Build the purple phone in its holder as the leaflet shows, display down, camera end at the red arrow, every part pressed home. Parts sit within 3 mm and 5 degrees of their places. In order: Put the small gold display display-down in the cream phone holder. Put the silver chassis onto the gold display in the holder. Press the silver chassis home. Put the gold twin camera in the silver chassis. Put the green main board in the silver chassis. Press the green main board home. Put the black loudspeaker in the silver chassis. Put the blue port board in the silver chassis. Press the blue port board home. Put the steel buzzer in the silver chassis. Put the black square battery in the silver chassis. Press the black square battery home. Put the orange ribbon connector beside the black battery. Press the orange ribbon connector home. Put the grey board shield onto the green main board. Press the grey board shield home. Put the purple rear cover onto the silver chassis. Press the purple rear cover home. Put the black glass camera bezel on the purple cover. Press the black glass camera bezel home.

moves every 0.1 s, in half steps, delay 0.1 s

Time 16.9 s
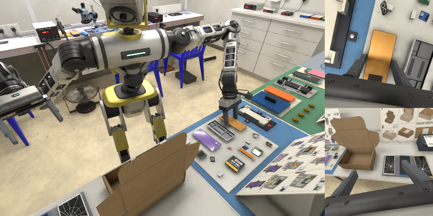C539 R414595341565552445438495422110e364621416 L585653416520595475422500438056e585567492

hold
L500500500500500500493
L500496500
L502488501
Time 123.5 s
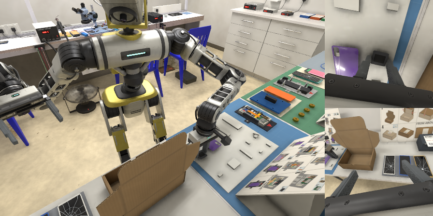C539 R414595341565552445438495422110e364621416 L539653367500600500415500447038e578602427

hold
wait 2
L500496500
L502488501
L516470508497498501500
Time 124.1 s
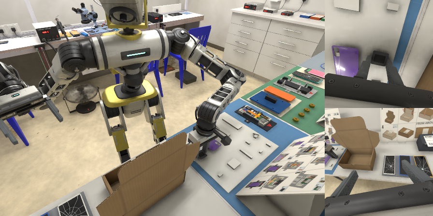C539 R414595341565552445438495422110e364621416 L539653367500600500415500447037e578601427

L535458519494498499500
L561460534487500494500
L582470546480500490500
L595480552477498487500
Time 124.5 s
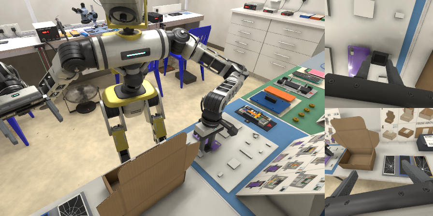C539 R414595341565552445438495422110e364621416 L546646371502600495416499446037e583597434

L597486553478496485500
L597490553482496482500
L597494556486496482500
L597496558494496484500
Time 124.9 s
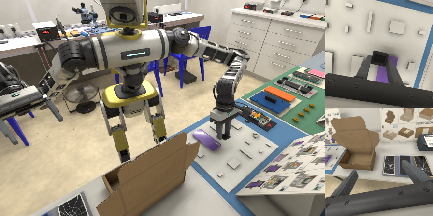C539 R414595341566552445438495422110e364621416 L566642382513597480417499444037e590589458

L597498558502496487500
L596502559507496495500
L594504563513496502500
L591506564516496508500
